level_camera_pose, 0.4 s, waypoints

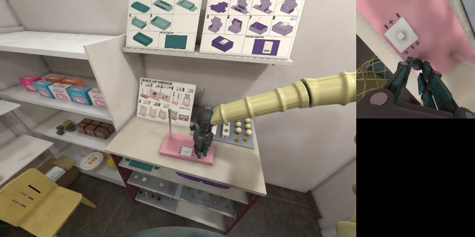R 118 601 457, 0 100 0, 93 0 36, 23. Base. Camera 677, 0 63 78, 100 0 0
R530650364500600500593500536023 B500500500

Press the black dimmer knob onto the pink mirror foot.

R530651364500600500593500536000
